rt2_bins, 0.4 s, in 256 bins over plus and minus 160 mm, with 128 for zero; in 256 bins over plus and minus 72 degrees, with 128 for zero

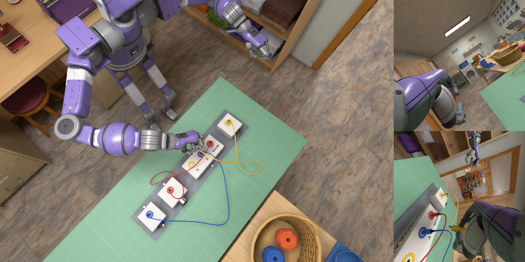R 622 -137 171, 62 8 -78, 9 98 16, 3, tips 18 34 106, 18 58 108, 6 45 64, -10 42 56. L 536 328 227, 53 0 -85, -85 0 -53, 10, tips 17 -29 106, 18 -65 108, 7 -44 74, -10 -40 66. Base. Camera 778 -293 1066, -23 22 -95, 71 71 -1

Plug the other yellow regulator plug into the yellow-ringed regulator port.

0 136 98 94 118 103 142 255 128 128 128 128 128 128 128 128 128 128 128 128 128 128 128 128 128 128 228 128 128 128 128 128 128 128 128 128 128 128 128 128 128 128
